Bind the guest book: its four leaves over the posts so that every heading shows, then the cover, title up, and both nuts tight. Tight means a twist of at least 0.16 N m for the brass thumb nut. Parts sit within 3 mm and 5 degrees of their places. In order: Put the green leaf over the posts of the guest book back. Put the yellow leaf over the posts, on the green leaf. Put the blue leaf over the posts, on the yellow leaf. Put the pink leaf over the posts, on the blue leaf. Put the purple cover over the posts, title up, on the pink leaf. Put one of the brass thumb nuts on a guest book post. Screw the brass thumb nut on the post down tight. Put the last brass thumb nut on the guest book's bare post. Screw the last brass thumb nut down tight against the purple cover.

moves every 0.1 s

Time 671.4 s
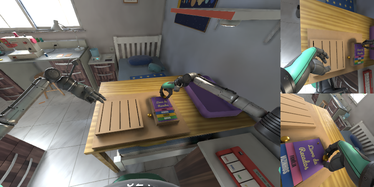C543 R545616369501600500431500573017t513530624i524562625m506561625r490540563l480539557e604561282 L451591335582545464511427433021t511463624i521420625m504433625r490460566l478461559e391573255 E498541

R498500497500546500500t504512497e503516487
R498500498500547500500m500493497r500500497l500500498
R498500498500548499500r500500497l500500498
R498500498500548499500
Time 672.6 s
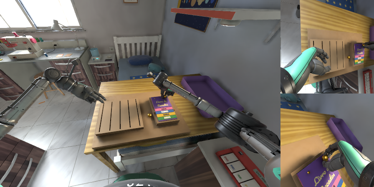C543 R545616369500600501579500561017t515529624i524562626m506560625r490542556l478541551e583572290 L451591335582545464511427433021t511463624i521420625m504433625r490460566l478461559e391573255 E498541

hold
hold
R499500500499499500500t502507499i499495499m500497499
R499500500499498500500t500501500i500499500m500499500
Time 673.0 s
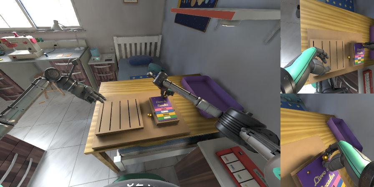C543 R545616369500600500579500561018t515529625i524562626m506560625r490542556l478542551e583572290 L451591335582545464511427433021t511463624i521420625m504433625r490460566l478461559e391573255 E498541

R499499500499496500500t500499500i500501500m500501500
R499499500500493500500t500499500i500502500m500502500
R498500499500486500500t500498500i500502500m500502500
R498499498500478500500t500497500i500502500m500503500
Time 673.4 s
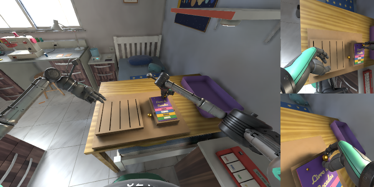C543 R545616369500600500568500573023t515527625i524566626m506563626r490542556l478542551e585572288 L451591335582545464511427433021t511463624i521420625m504433625r490460566l478461559e391573255 E498541

R498499498500464500500t500493499i500508499m500510499r500498502l500499501e531493486
R499500498500451501500t500495500i500507499m500510499r500498506l501498506
R501500498500445501500t500497500m500509499r500499505l500499504
R503500498500445501500i500501500m500502500r500500503l500499503
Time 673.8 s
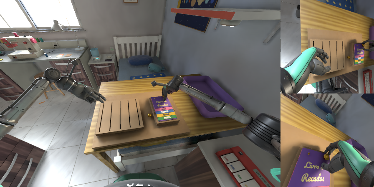C543 R544616368501600500504500600037t515522624i524573625m506574625r490541561l478540555e600568281 L451591335582545464511427433021t511463624i521420625m504433625r490460566l478461559e391573255 E498541

R503499500500448501500i500499500m500498500r500500502l500500502e524481490
R503499501500452501500r500500502
R504499502500455501500i500499500r500500502
R503499503500456501500r500500502l501500502
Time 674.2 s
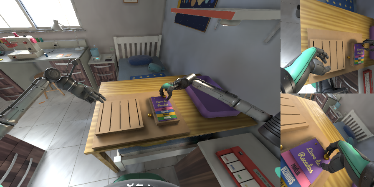C543 R545616369501600500438501578035t515522624i524572625m506572625r490541563l478540557e606562279 L451591335582545464511427433021t511463624i521420625m504433625r490460566l478461559e391573255 E498541

R502499503500456501500r500500502
R501499502500454501500r500500502
R501499502500451501500r500500502l500500501
R499499502500452501500
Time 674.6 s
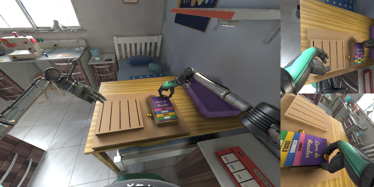C543 R546616370500600500402500521035t515522624i524572625m506571625r490540566l479540559e597562287 L451591335582545464511427433021t511463624i521420625m504433625r490460566l478461559e391573255 E498541

R496500502501455500500
R496499501501462500500
R498499500500478500500
R500500500500492499500
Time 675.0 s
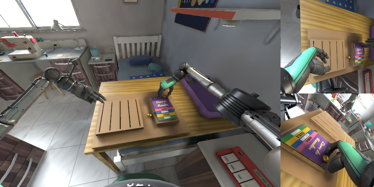C543 R545615370499600500403499477035t515522624i524572625m506571625r490541566l478540559e580558298 L451591335582545464511427433021t511463624i521420625m504433625r490460566l478461559e392573255 E498541

hold
hold
hold
R499500500500502500500t500501500i500499500
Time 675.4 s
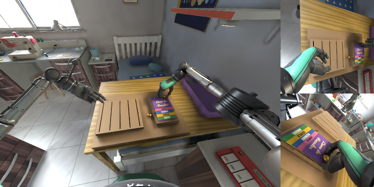C543 R544616370500600500403500477035t515522624i524571625m506571625r490541566l478540559e579557298 L451591335582545464511427433021t511463624i521420625m504433625r490460566l478461559e391573255 E498541

Rt500505500i500495500m500496500
R499500500500503500500
R500500500500505500500t500505500i500495500m500496500
R500500500500506500500t500505500i500495500m500496500
